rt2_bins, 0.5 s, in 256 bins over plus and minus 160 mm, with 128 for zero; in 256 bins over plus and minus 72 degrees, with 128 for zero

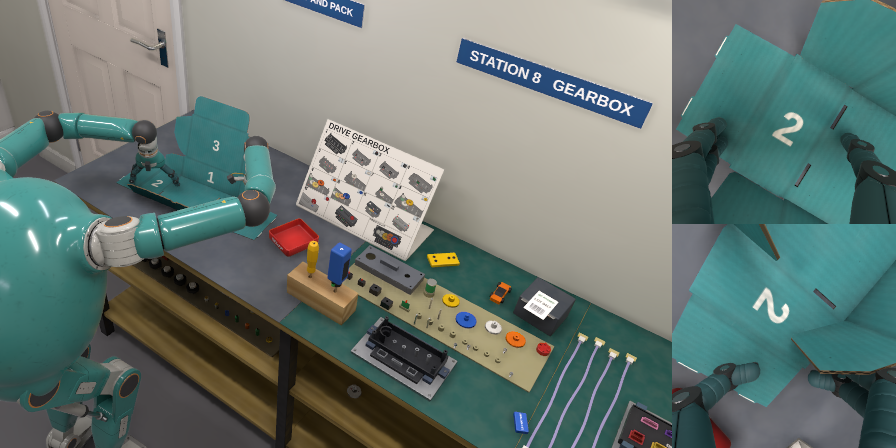R 612 -270 26, 4 7 -100, 76 64 7, 45, tips 0 -32 129, 12 31 130, -12 31 130. L 556 78 19, 21 13 -97, 47 -88 -2, 126, tips 0 72 146, 12 -71 147, -12 -71 147. Base. Camera -694 -1099 1273, 71 29 -64, 44 -89 9

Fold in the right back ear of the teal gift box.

0 130 138 135 117 124 190 163 128 128 128 128 128 128 128 128 128 128 128 128 128 128 128 31 128 129 128 128 128 128 128 128 128 128 128 128
